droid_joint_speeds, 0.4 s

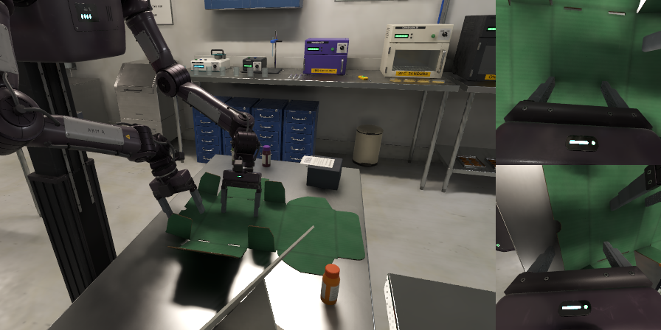R joints 27 29 -88 93 -17 -62 11, 335 -35 40, 34 2 -94, 94 4 34, 95. L joints 21 3 -19 48 -49 -48 -28, 477 43 18, 1 -38 -93, -100 -3 0, 91. Torso joints 939. Base. Camera 718 -722 544, -24 87 -42, 96 26 -1

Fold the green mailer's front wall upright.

[0.00, -0.08, 0.21, -0.09, -0.19, 0.00, -0.01, 0.14, 0.00, 0.00, 0.00, -0.01, 0.00, 0.00, 0.00, 0.17, 0.000, 0.000, 0.000, 0.000]
